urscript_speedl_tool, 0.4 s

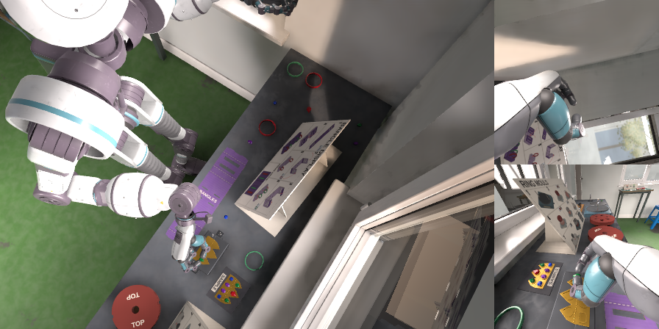R -165 1351 49, 43 83 -36, -64 0 -77, 0, tips 24 42 134, 28 70 136, 8 55 85. L 90 988 764, 18 -34 -92, -98 -13 -14, 12, tips 24 -36 133, 26 -81 135, 9 -54 93. Camera 1420, -1 96 28, 100 1 0

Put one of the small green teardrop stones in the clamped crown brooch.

speedl(in_tool([0.001, -0.006, 0.038, 0.03, -0.01, -0.01]), a=5) # right
rq_move(255) # right
set_thumb([0.000, 0.000, 0.000]) # right
set_index([0.000, 0.000, 0.000]) # right
set_middle([0.000, 0.000, 0.000]) # right
speedl(in_tool([0.000, 0.000, 0.000, 0.00, 0.00, 0.00]), a=5) # left
rq_move(230) # left
set_thumb([0.000, 0.000, 0.000]) # left
set_index([0.000, 0.000, 0.000]) # left
set_middle([0.000, 0.000, 0.000]) # left
